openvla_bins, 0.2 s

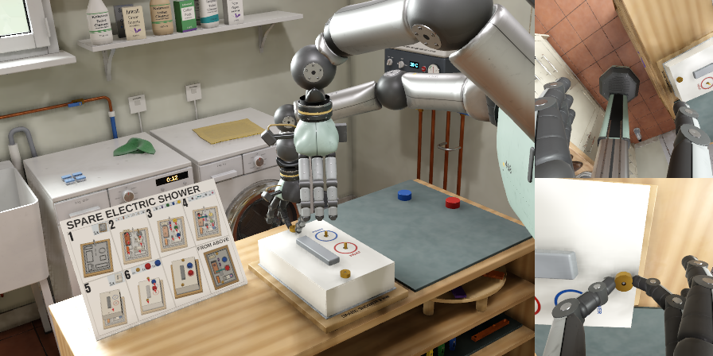R 73 133 1716, 6 92 39, -64 -26 73, 19, tips 0 -19 144, 23 79 145, 0 17 146, -23 84 143. L 93 29 1124, 7 92 38, 5 -38 92, 126, tips 0 76 145, 23 -74 147, 0 -74 147, -23 -74 147. Base. Camera 903, -6 -92 -38

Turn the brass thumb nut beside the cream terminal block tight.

127 128 128 131 178 149 40 128 122 130 128 129 127 128 136 130 128 129 128 128 128 128 128 128 128 255 128 128 128 128 128 128 128 128 128 128 128 128 128 128 128
